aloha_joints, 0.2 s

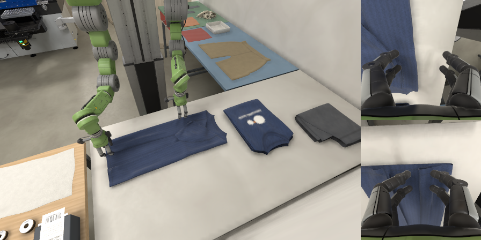R joints 15 -6 37 76 128 137 -71, 469 -301 56, 0 0 -100, -100 -7 0, 39, tips 19 -28 147, 18 28 147, -18 28 147, -18 -28 146. L joints -13 -57 84 70 46 -127 59, 330 136 71, -8 0 -100, -100 -1 8, 90, tips 18 53 147, 18 -53 147, -18 -53 147, -18 52 147. Torso joints 757. Base. Camera 983 -50 817, -60 18 -78, 29 96 -1
[-0.222, -0.993, 1.465, 1.228, 0.807, -2.218, 1.027, 0.71, 0.018, 0.053, 0.147, 0.018, -0.053, 0.147, -0.018, -0.053, 0.147, -0.018, 0.052, 0.147, 0.258, -0.105, 0.649, 1.332, 2.231, 2.397, -1.241, 0.31, 0.019, -0.028, 0.147, 0.018, 0.028, 0.147, -0.018, 0.028, 0.147, -0.018, -0.028, 0.146, 0.757, 0.000, 0.000, 0.000]

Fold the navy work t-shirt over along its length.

[-0.222, -0.993, 1.466, 1.228, 0.807, -2.218, 1.027, 0.71, 0.018, 0.053, 0.147, 0.018, -0.053, 0.147, -0.018, -0.053, 0.147, -0.018, 0.053, 0.147, 0.228, -0.122, 0.656, 1.343, 2.228, 2.400, -1.248, 0.31, 0.019, -0.028, 0.147, 0.018, 0.027, 0.147, -0.018, 0.027, 0.147, -0.018, -0.027, 0.146, 0.757, 0.009, 0.002, -0.027]
